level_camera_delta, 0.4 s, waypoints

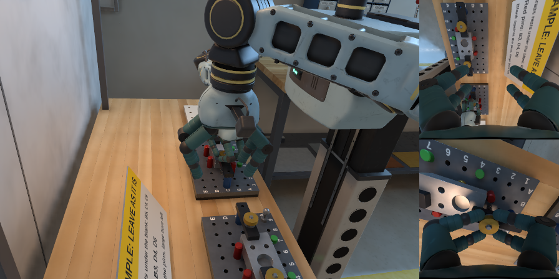R 79 446 671, 0 100 0, 48 0 -88, 10, tips 19 -14 108, 19 13 108, -19 13 108, -19 -13 108. L 41 265 381, 0 100 0, -99 0 -17, 64, tips 19 40 124, 19 -39 124, -19 -40 124, -19 40 124. Base. Camera 516, 4 50 87, 100 -9 0

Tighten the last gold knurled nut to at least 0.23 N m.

R500500500500493500505t500498500i500503501m500502500r500497500 L500500500500499499499t500500500i500500500m500500500r500500500 B500500500
